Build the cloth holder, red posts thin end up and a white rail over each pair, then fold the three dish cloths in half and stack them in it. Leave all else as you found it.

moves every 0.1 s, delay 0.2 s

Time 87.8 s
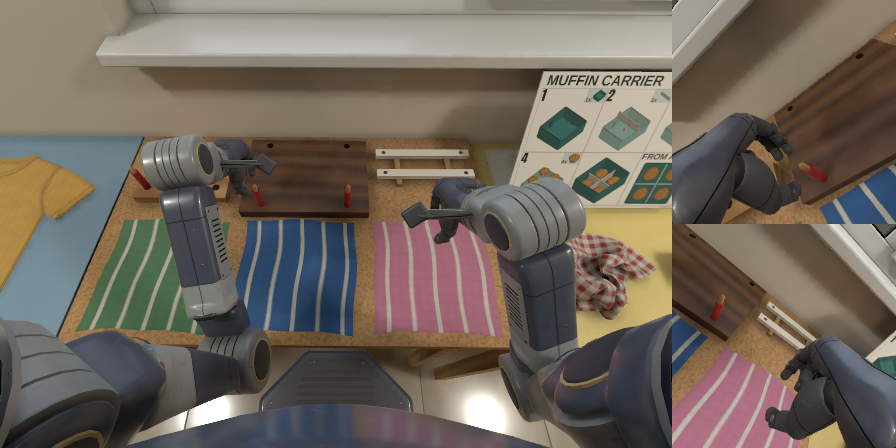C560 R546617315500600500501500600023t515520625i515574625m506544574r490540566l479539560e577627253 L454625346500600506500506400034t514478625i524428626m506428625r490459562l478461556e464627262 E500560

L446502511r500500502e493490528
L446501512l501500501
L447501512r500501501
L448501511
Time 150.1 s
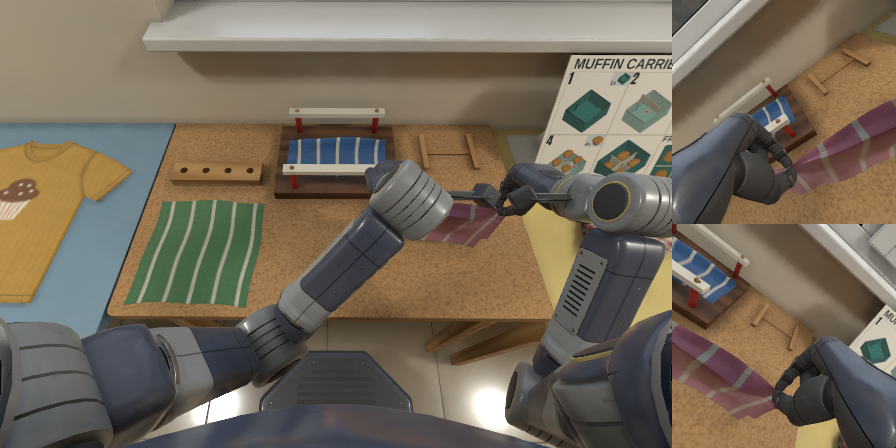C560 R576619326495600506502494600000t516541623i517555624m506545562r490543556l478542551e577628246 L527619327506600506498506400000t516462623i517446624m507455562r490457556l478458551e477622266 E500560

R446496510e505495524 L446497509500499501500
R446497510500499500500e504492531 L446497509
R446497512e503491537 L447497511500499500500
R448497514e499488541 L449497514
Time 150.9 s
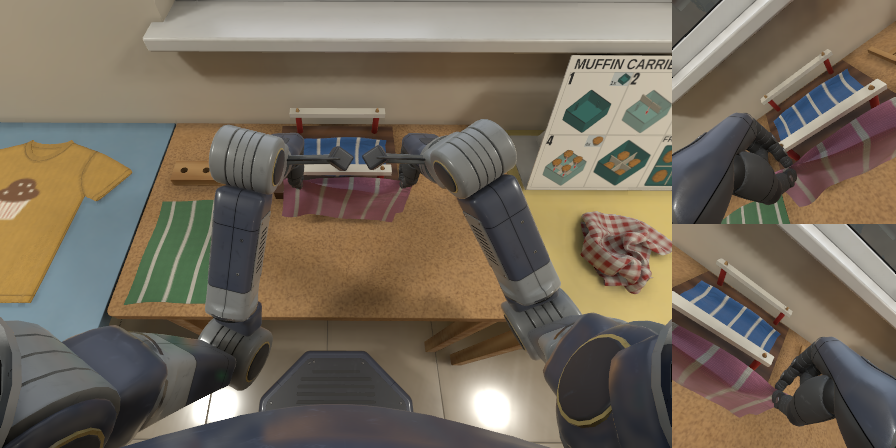C560 R531615342495600506501494600000t516541623i517555624m506545562r490543556l478542551e580618278 L482616342506600507500507400000t516462623i517446624m507455562r490457556l478458551e463626266 E500560

R499503541e500488518 L498503540
R501505539e500490515 L500506538
R501511535e499493510 L501511535
R501516531e498496506 L501515531
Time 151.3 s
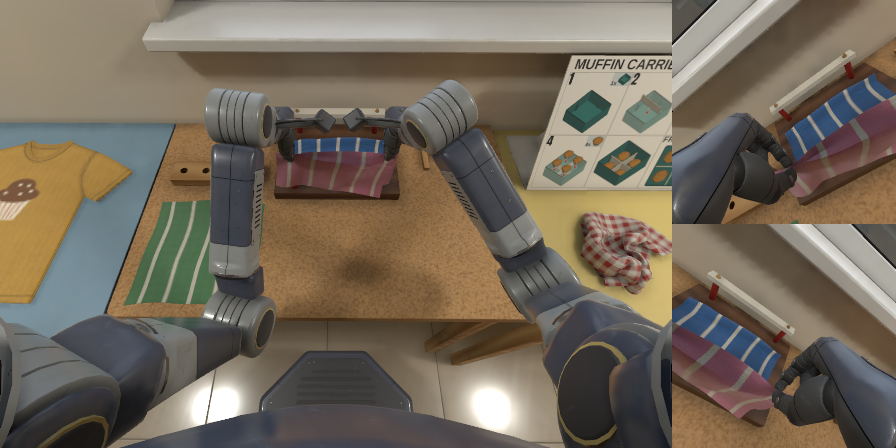C560 R528617359495600506501494600000t516541623i517555624m506545562r490543556l478542551e579612287 L479617360505600506499506400000t516462623i517446624m507455562r490457556l478458551e465622276 E500560

R502518528502499500500e498499503 L501518528
R502519526e498500502 L501519526502499500500
R502519525503500500500e497499502 L501518525503499500500
R501518524504501500500e497499502 L501518524504500500500
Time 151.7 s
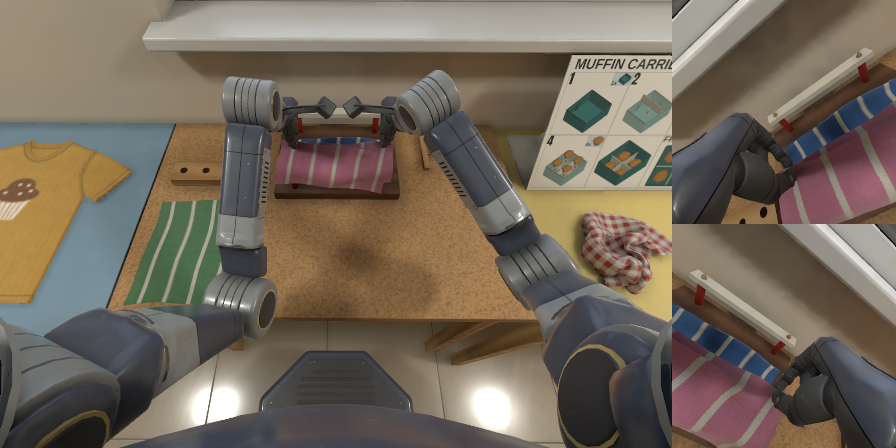C560 R528624371495600507500493600000t516541623i517555624m506545562r490543556l478542551e578610289 L479624372505600507500507400000t516462623i517446624m507455562r490457556l478458551e465620279 E500560

R501517523505501500500 L500517523505500500500
R501516523505500500500 L500516522505500500500
R500514519504500500500 L500514519504500500500
R500511514503500500500 L500511514503500500500
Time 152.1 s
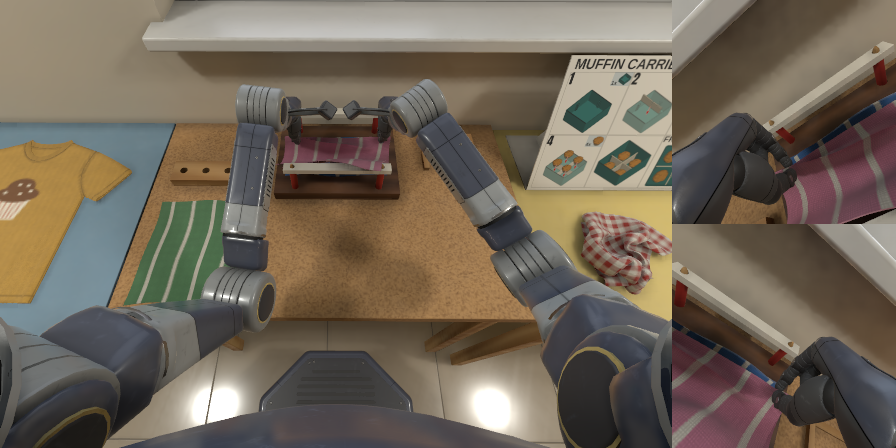C560 R529632383495599512501488599000t516541623i517555624m506545562r490543556l478542551e577610290 L479632383505599512500512401000t516462623i517446624m507455562r490457556l478458551e465619281 E500560

R501506507 L500506506
hold
L500499499501499500500
hold
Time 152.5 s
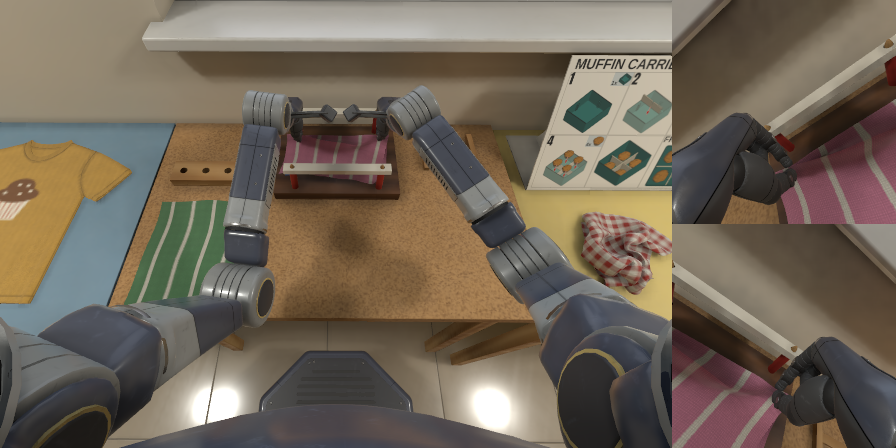C560 R529636388495599515501485599000t516541623i517555624m506545562r490543556l478542551e575609291 L479636388505599515500515401000t516462623i517446624m507455562r490457556l478458551e465618283 E500560

hold
hold
hold
L500499498
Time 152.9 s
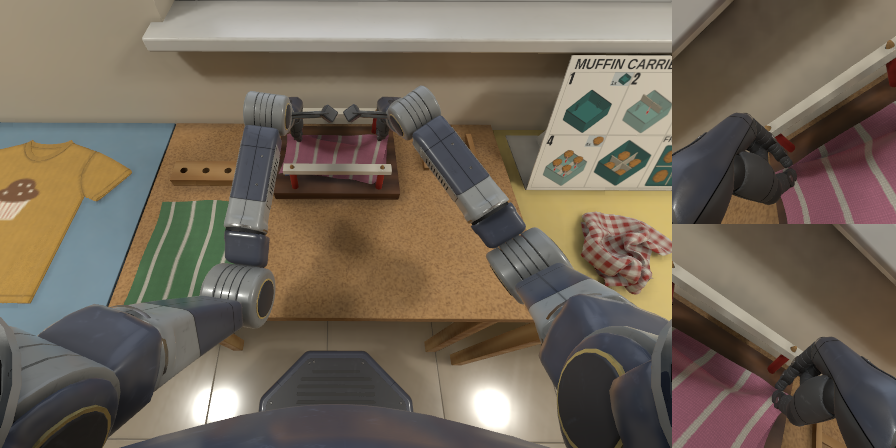C560 R529636388495599516501485599000t516541623i517555624m506545562r490543556l478542551e575609291 L480636388505599516501516401000t516462623i517446624m507455562r490457556l478458551e465618283 E500560

R500499498
hold
hold
hold
